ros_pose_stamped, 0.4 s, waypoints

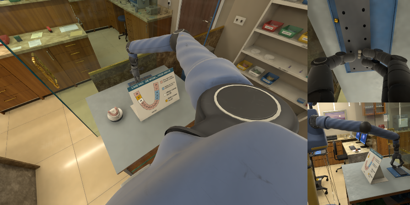R 866 -574 913, 1 0 -100, -91 41 -1, 16, tips 0 -20 158, 15 19 160, -15 18 160. Base. Head -45 52. Camera 112 -63 1732, 43 -43 -79, -71 -71 0
pose: {position: {x: 0.8659, y: -0.5740, z: 0.9135}, orientation: {x: -0.543, y: 0.840, z: -0.002, w: 0.004}}
gripper: {position: 0.0159}
thumb: {thumb_x: 0.0000, thumb_y: -0.0198, thumb_z: 0.1581}
index: {index_x: 0.0152, index_y: 0.0189, index_z: 0.1597}
middle: {middle_x: -0.0152, middle_y: 0.0183, middle_z: 0.1598}
base: {forward: 0.0000, left: 0.0000, turn_left: 0.000}
head: {pan: -0.787, tilt: 0.906}

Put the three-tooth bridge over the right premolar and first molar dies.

pose: {position: {x: 0.8650, y: -0.5736, z: 0.9039}, orientation: {x: -0.540, y: 0.842, z: -0.002, w: 0.004}}
gripper: {position: 0.0161}
thumb: {thumb_x: 0.0000, thumb_y: -0.0197, thumb_z: 0.1576}
index: {index_x: 0.0152, index_y: 0.0190, index_z: 0.1596}
middle: {middle_x: -0.0152, middle_y: 0.0184, middle_z: 0.1596}
